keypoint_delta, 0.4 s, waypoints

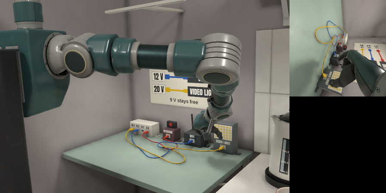R 240 351 1090, 45 70 55, -76 -1 64, 49, tips 15 3 124, 15 91 125, 6 44 74, -10 40 66, -21 39 59. Base. Camera 455, -1 17 99, 100 5 0

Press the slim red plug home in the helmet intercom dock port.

R383445468515499466527501490t500499500i500500500m500500500r500500500l499500500 B500500500
